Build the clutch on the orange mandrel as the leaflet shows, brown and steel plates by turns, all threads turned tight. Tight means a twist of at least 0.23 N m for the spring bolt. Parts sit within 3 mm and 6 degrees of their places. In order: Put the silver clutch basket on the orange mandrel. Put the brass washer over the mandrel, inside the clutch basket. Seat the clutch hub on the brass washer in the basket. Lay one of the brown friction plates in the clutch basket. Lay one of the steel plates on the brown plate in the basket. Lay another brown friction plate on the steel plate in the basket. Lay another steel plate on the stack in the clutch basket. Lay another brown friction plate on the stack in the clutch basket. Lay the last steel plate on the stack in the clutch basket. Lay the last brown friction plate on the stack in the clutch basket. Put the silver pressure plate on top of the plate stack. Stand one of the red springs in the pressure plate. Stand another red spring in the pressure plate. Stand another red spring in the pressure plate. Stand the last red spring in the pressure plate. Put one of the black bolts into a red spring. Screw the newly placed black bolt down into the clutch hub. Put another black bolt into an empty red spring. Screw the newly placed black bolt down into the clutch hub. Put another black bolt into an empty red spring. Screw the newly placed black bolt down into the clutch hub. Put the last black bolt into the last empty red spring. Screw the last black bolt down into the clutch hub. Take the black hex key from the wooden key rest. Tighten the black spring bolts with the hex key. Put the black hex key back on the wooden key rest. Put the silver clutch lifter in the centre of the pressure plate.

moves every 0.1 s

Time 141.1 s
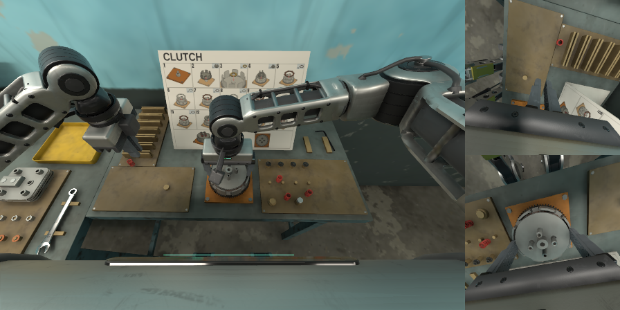C557 R494608306500600500400500501102e565541306 L435591312500600501502499600009e383559267 E500557

hold
R500500500500500500510
hold
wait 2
R500499500
R500494500
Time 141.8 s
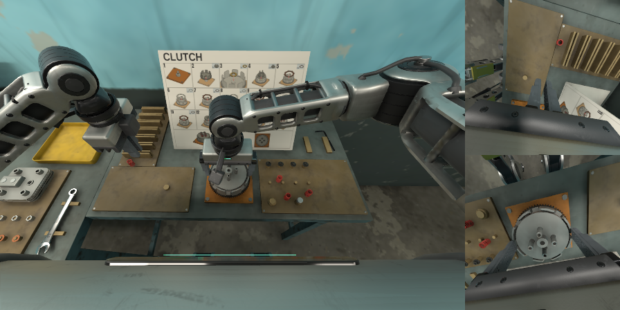C557 R494608306500600500400500501110e565541306 L435591312500600501502499600009e383559267 E500557

R502487500 L498501501500495500520e497496499
R506480500 L494505502500483500500e492488497
R513478500 L487510504500472500500e489484494
R526482500 L478516508500464500500e489490488
R539487500 L473521510500462500500
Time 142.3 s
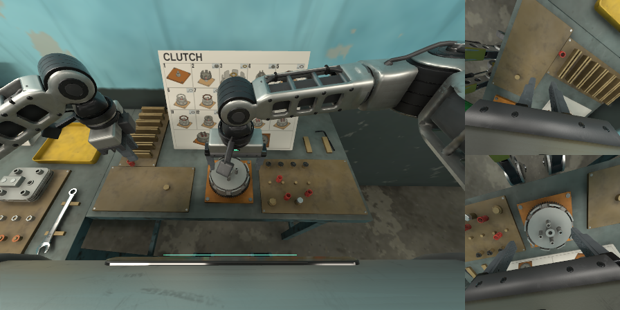C557 R501599306500600500400500501110e572536306 L429596314499600500464500593029e379554264 E500557

R547490500 L470523511500465500500
R551493500 L471522510500473500500
R552494500 L477519508501486500500
R552494500 L485514505
R552494500e545489465 L491508503
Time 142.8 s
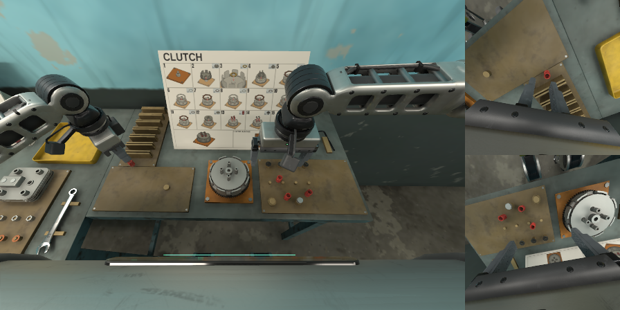C557 R528595306500600500400500501110e599532292 L416606319500600500430500572029e376554258 E500557

R551494500e541490462 L496504502
R549494500e535492461
R543495500e528493464
R531496500
R518498500
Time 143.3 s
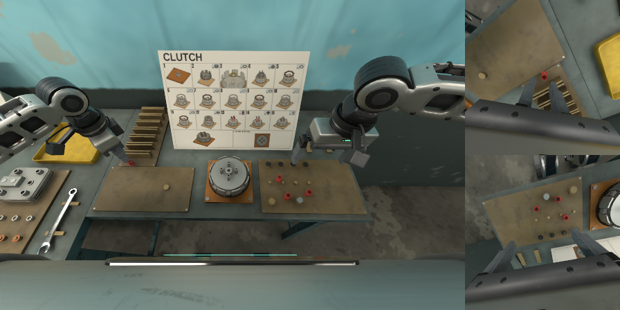C557 R552592306500600500400500501110e616528273 L414607320500600501431499572029e376554258 E500557

R508499500
hold
R500500500500500500500
R499500501
L500500500500499500500
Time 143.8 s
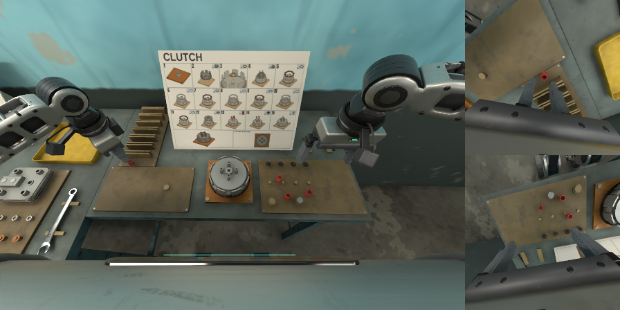C557 R554591306500600500400500501110e617528271 L415607320499600501431499572029e376554258 E500557

L500501500500497500500
L499503500500494500500
L499505501500489500500
L499507502500487500500
L498509502500487500500
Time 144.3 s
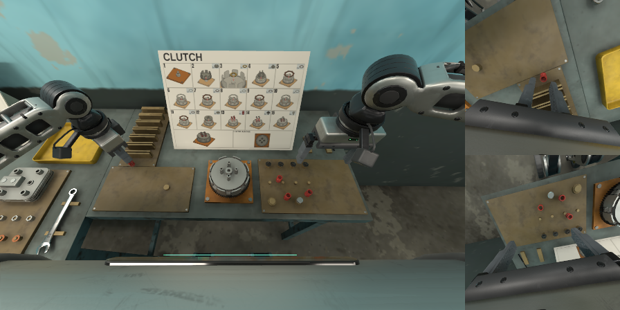C557 R554591306500600500400500501110e617528271 L414610320499600500419499559029e377555258 E500557

L498512501500489500500
L500516501500493500500
L500516500
L500511500
L500506500500500500500
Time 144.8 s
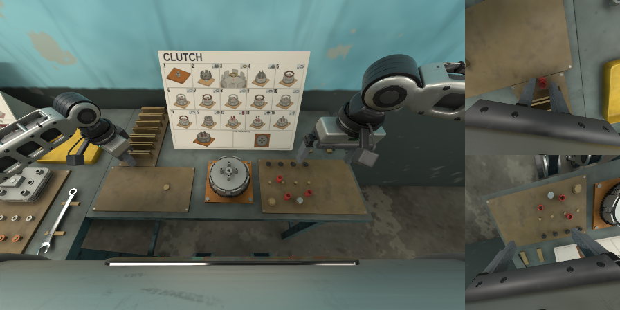C557 R554591306500600500400500501110e617528271 L414617320499600500414499552029e378558258 E500557

hold
hold
L500500500500500500472
hold
hold
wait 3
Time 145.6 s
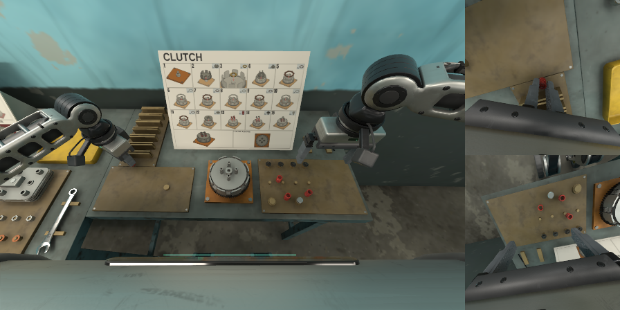C557 R554591306500600500400500501110e617528271 L414617320499600500414499552015e378559258 E500557

L501495500
L502489499
L510484498500497500500
L521482497500493500500
L534483494500491500500
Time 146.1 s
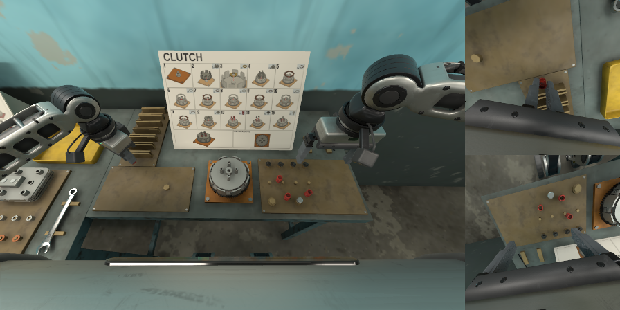C557 R554591306500600500400500501110e617528271 L419611319499600500412499547015e379558259 E500557

L544486492500490500500
L548488491500489500500
L550489491499489500500e522513525
L551489491499490499500e520503530
L550489491500490499500e520496532
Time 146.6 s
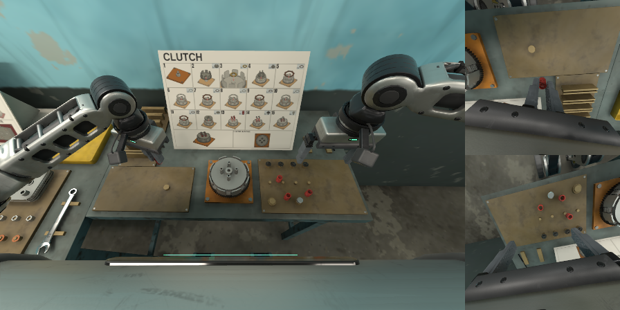C557 R554591306500600500400500501110e617528271 L445604314499600500404499529015e389565272 E500557

L550488491500489500500e522493534
L550488490500489500500e526490536
L550489490500490499500e529487536
L550489491500490499500e532485535
L549489491499490499500e535481534
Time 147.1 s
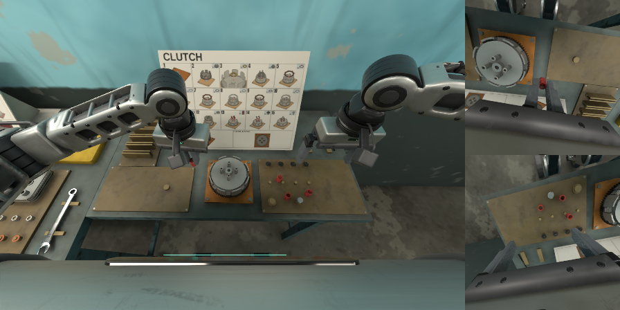C557 R554591306500600500400500501110e617528271 L472598309499600500400499510015e405559291 E500557

L546490492499492499500e534479530
L535495494500495500500e528482522
L524500495e520491512
L512504497
L504505500
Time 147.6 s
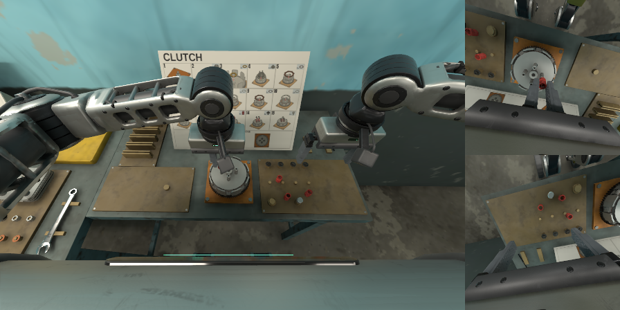C557 R554591306500600500400500501110e617528271 L489596306499600500400499502015e418552301 E500557

hold
hold
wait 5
L500501500
L499504500
L499505500
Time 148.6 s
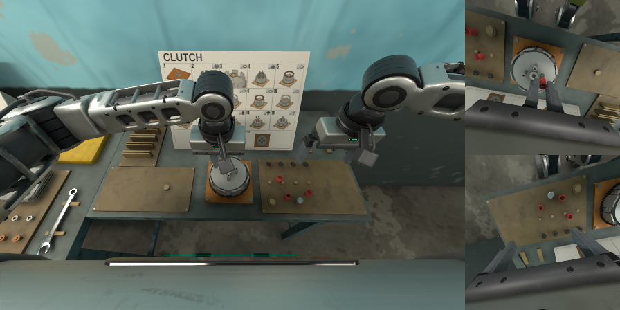C557 R554591306500600500400500501110e617528271 L489598306499600500400499502015e418553301 E500557

L500505500
L500506500
L500506500
L500506500
L500505499
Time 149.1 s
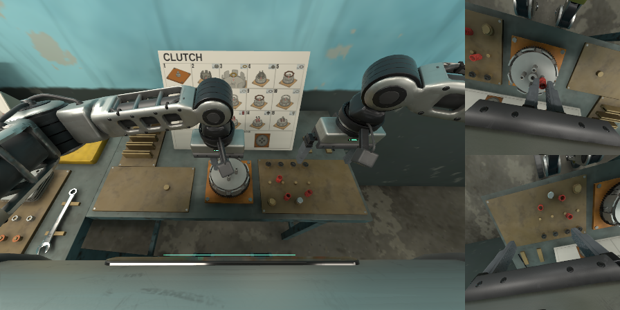C557 R554591306500600500400500501110e617528271 L489601306499600500400499502015e418554300 E500557

L500505500
L500506500
L500506500
L500505500
L500504500
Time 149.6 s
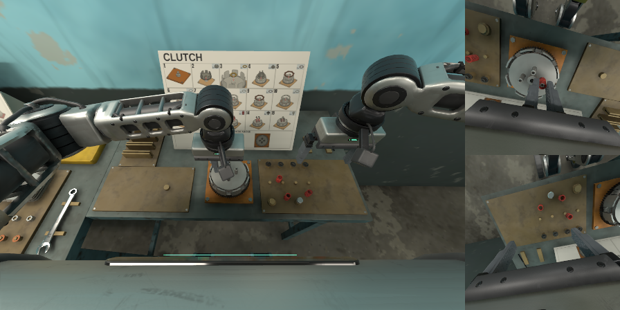C557 R554591306500600500400500501110e617528271 L489604306499600500400499502015e418556299 E500557

hold
hold
hold
L500500500500500500510
L500500500500500500507
hold
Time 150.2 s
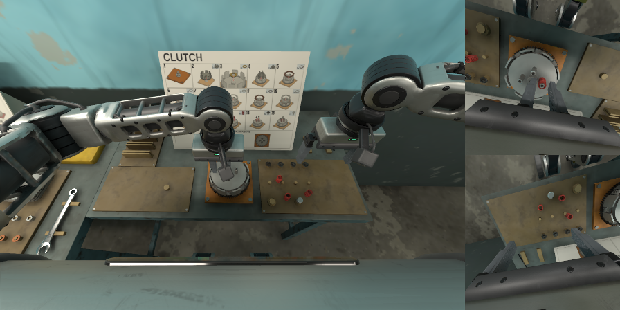C557 R554591306500600500400500501110e617528271 L489604306499600500400499502022e418556299 E500557

hold
R497502500500500500460 L500497500
R493506500500500500460 L499493500
R485511500500500500460 L492488499
R476517500500500500460 L482485498
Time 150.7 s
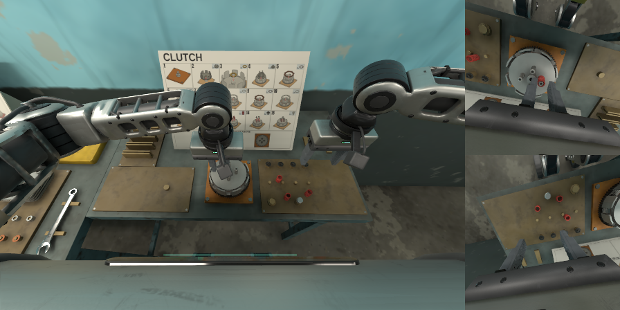C557 R551594306500600500400500501068e615529275 L488601306499600500400499502022e416555299 E500557

R470522500500500500460 L469486497
R468524500 L458489495
R471522500 L451492494
R477518500 L449493493
R485513500 L448493493
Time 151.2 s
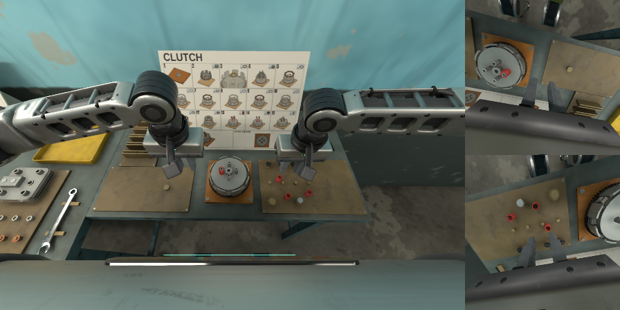C557 R536606306500600500400500501028e604537287 L465595303500600500400500502022e395549289 E500557

R493507500 L448493494
R497503500 L450494494
Re499497502 L452494494
L460494495500500500500
L472496496
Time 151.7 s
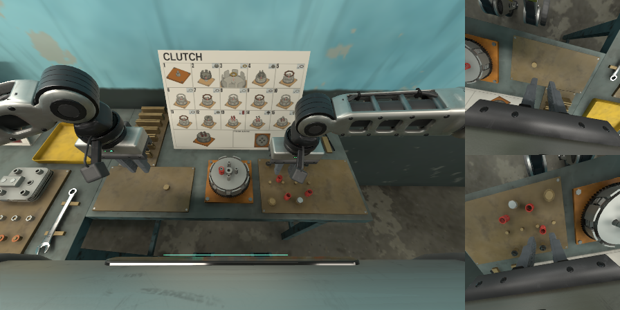C557 R533608306500600500400500501028e602537289 L438591300500600500400500502022e375539267 E500557

R501500500 L484498498
hold
hold
hold
hold
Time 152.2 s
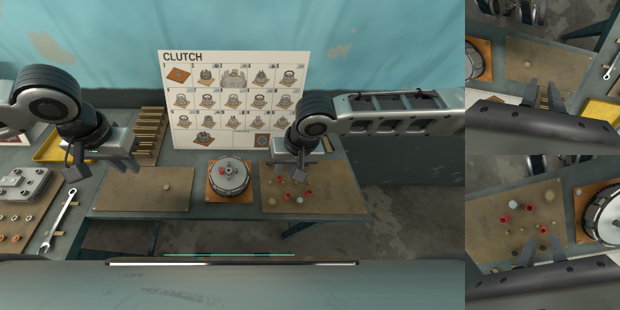C557 R533608306500600500400500501028e602537289 L434591299500600500400500502022e373537263 E500557

R500503499
R499506499
R499511499
R499515499
R499516499
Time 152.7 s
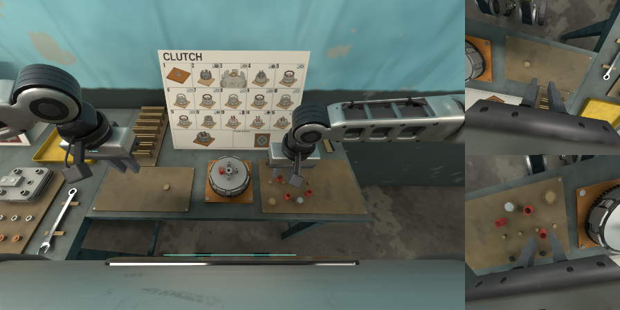C557 R533613305500600500400500501028e601539289 L434591300500600500400500502022e373537263 E500557

R499515500
R500511500
R500507500
hold
hold
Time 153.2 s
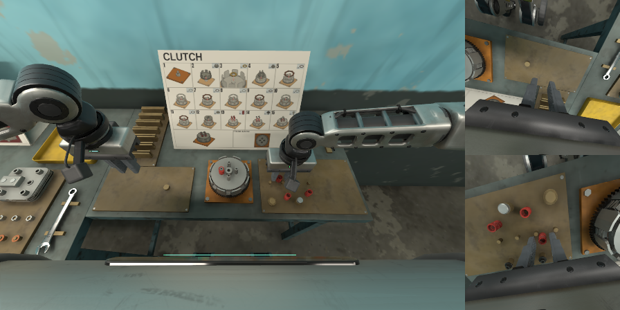C557 R533617305500600500400500501028e600542289 L434591300500600500400500502022e373537263 E500557

R500500500500501500472
hold
R500500500500500500500
hold
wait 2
R500495500
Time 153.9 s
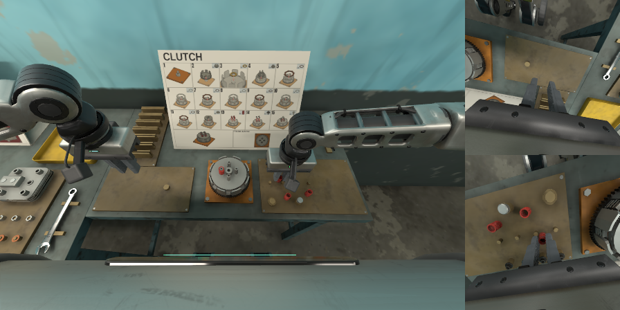C557 R533617305500600500400500502015e600542289 L434591300500600500400500502022e373537263 E500557

R499490500
R493483500
R485478500
R473476500
R464477500e471492523
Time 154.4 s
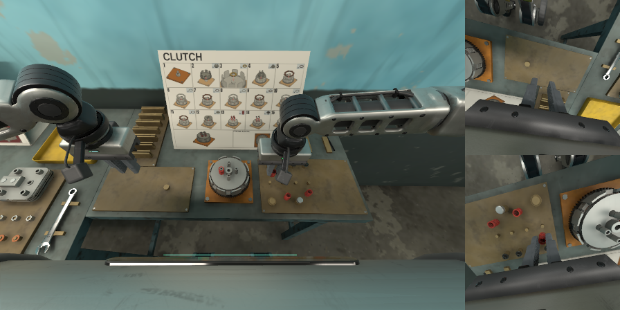C557 R524606305500600500400500502015e596539293 L434591300500600500400500502022e373537263 E500557

R460478500
R460478500
R461480500500499501500
R463483500
R471491500
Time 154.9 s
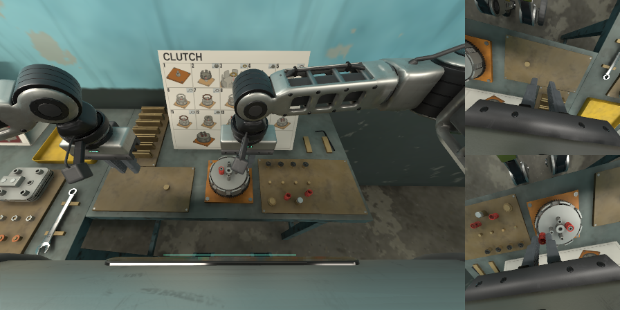C557 R503596306500600500400500501015e577536304 L434591300500600500400500502022e373537263 E500557

R481498500500500500500
R491503500
R497504500
R500503500
hold
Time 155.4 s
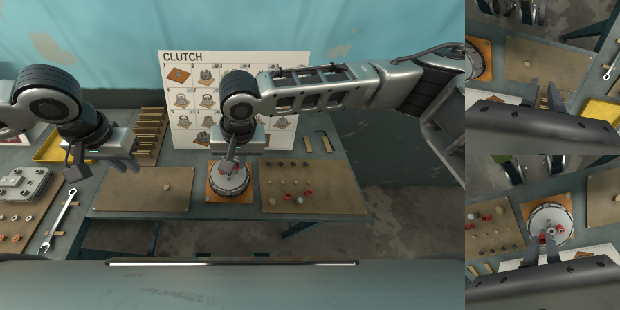C557 R500597306500600500400500501015e572537306 L434591300500600500400500502022e373537263 E500557

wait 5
R500501500
R501503501
R501505501
R500506500
R500506500
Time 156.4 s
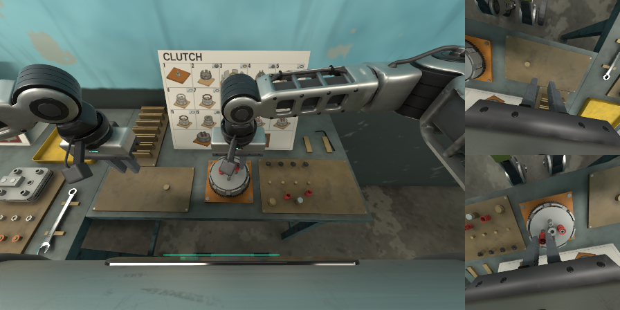C557 R500599306500600500400500501015e572538306 L434591300500600500400500502022e373537263 E500557

R500505500
R500505500
R500506500
R500506500
R500505500e500500500
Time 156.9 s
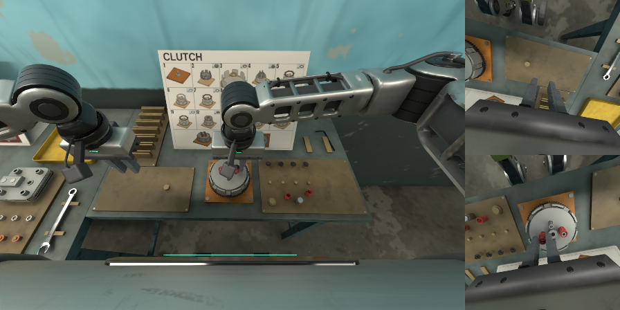C557 R500602306500600500400500501015e572540305 L434591300500600500400500502022e373537263 E500557

R500505500e500500500
R500505500e499501500
R500504500
R500502500
hold
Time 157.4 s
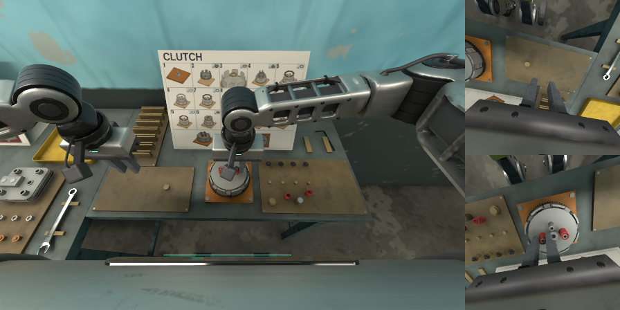C557 R500604306500600500400500501015e571540305 L434591299500600500400500502022e373537263 E500557

hold
R500500500500500500510
R500500500500500500507
hold
R501496500
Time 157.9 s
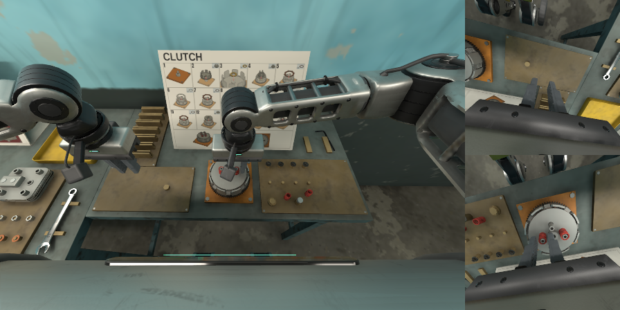C557 R500604306500600500400500501022e571540305 L434591300500600500400500502022e373537263 E500557

R502491499500499500500
R509489497500494500500
R518489494500488500506
R528495490500484500500
R536503486500482500500
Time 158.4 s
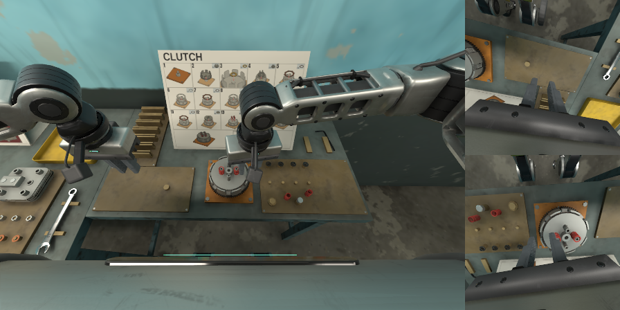C557 R510600302499600500402499481028e579537303 L434591300500600500400500502022e373537263 E500557

R541508485500481500500
R542510485500481499500e538494480
R541510485500483499500
R539510485500486500500
R533510487499492500500
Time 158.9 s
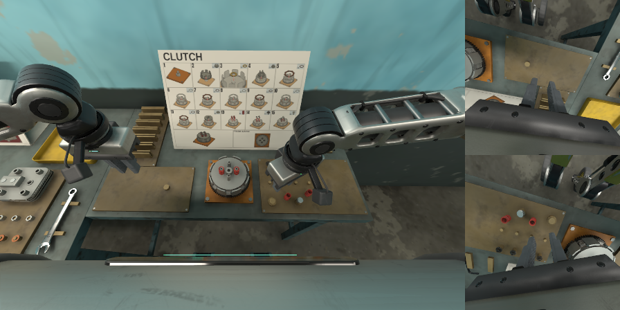C557 R532605294499600500412500452028e601535291 L434591300500600500400500502022e373537263 E500557

R525508491
R515506495
R507503497
hold
hold
R500501500
